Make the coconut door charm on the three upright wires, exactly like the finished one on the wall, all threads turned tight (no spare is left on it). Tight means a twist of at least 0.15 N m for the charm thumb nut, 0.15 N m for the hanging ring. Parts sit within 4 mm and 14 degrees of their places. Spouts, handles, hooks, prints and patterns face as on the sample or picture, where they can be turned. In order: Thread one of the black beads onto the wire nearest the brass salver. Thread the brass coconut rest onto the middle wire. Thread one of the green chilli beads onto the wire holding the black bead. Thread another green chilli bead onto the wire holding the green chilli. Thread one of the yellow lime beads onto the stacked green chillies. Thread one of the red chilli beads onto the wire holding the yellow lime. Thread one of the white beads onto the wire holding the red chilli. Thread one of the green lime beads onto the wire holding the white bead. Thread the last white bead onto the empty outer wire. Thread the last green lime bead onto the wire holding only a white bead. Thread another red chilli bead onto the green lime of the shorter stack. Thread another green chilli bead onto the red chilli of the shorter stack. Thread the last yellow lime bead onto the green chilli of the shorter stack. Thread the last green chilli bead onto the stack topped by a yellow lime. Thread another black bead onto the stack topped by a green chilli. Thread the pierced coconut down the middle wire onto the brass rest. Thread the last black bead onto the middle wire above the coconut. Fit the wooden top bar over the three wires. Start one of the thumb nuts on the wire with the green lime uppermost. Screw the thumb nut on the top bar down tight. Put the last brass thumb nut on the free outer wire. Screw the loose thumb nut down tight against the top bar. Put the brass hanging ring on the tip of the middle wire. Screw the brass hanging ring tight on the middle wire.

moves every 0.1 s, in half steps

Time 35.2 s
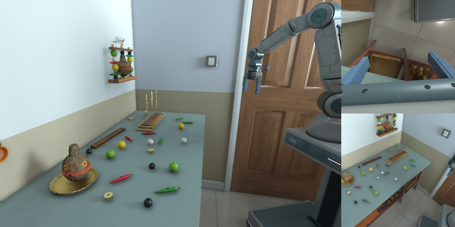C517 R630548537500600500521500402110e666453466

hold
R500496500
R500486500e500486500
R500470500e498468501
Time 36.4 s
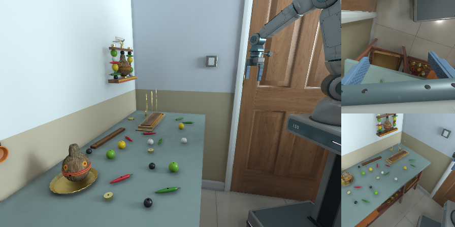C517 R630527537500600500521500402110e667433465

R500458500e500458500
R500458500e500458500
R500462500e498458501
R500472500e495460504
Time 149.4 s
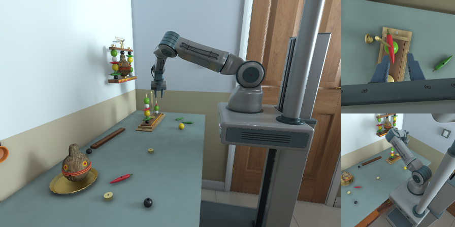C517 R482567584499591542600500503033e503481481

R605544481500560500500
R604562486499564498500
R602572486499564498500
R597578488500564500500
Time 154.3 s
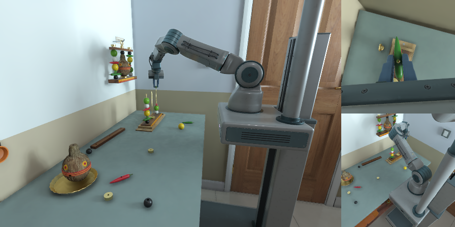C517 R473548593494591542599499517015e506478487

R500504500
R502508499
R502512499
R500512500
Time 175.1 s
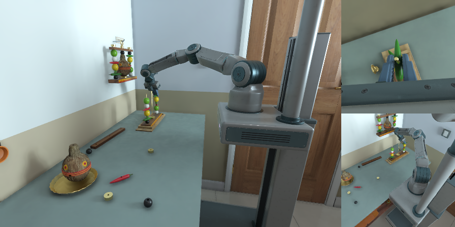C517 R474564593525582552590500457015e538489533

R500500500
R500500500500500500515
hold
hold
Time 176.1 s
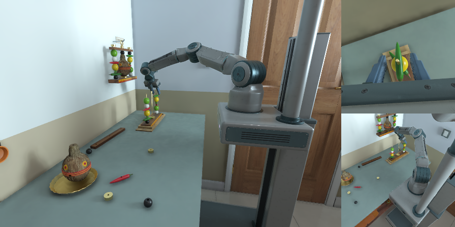C517 R474559593525582552590500457044e539486532

R511412466e524438491
R520442427e538434493
R533488392e541436492
R538516376e534442490
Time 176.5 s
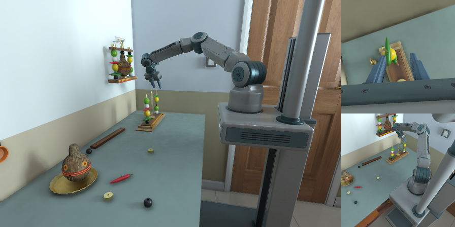C517 R477547582524582552591500458044e546472530

R538522374e525452486
R538522374e516460483
R538522374e509466481
R537522372e500470479
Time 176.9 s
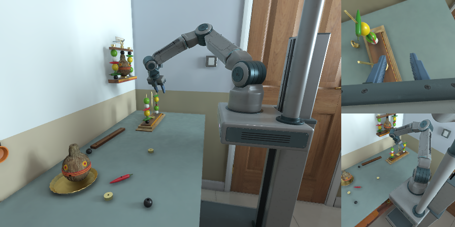C517 R486552552524582553591501458044e550463526

R533522371e489476478
R528524371e478484475
R526524369e469492474
R523524368e460498472
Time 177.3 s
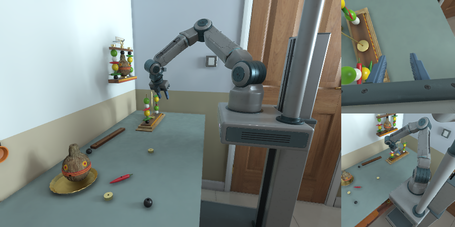C517 R493557524524582552591501458044e546459521

R519524369e451504469
R515526368e441512463
R511526367e435518459
R509524370e431522452
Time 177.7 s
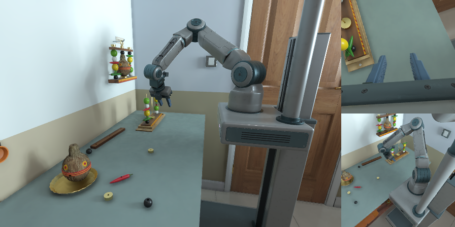C517 R496561500524582552591501458044e534461513

R507524371e428526446
R505526369e425532439
R501526370e425536431
R498526369e429538423
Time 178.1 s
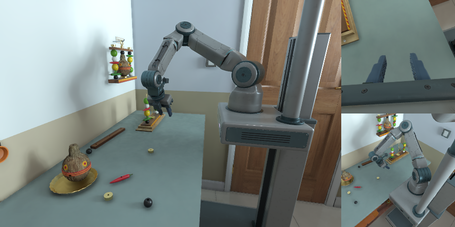C517 R497567468524582552591500458044e518467500

R497526370e431544416
R495528370e438544410
R493530373e444546404
R493532373e452548402
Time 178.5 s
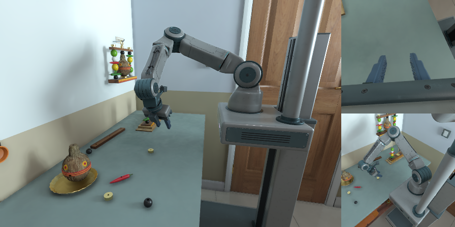C517 R496573440524582552591500457044e504477480

R491532373e459550397
R491532373e467554395
R491536373e476554392
R489538374e484558392
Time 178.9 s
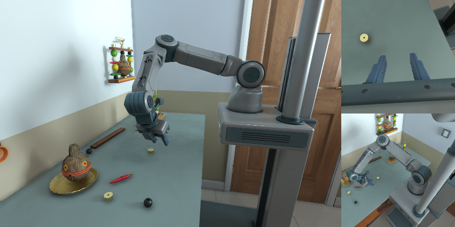C517 R494580413525582552590500457044e496488457

R488538374e493560387
R486542375e504560386
R484544377e513564383
R483544382e523568389
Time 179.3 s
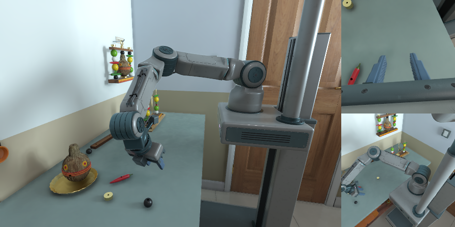C517 R491588389525582552590500457044e497502432

R484542392
R487532416
R490522445
R493512475
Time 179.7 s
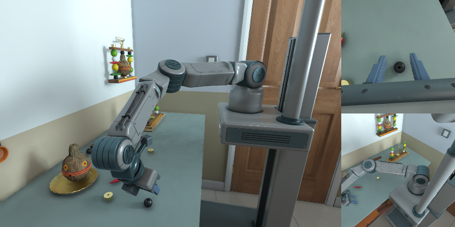C517 R489596368525581552590500457044e503513412

R496504493
hold
hold
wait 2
R499498498
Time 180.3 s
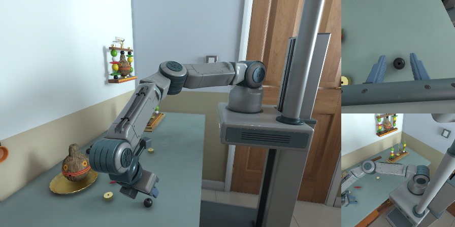C517 R488597366525582552590500457044e504514411

hold
R500500500
hold
hold
R500520500
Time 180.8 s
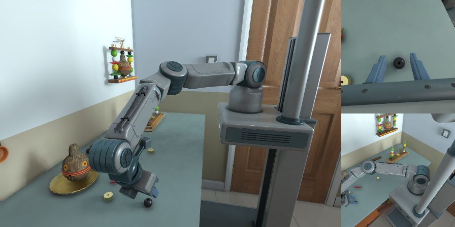C517 R488597366525582552590500457044e504514411

R500540500
R500548500
R500540500
R501524502
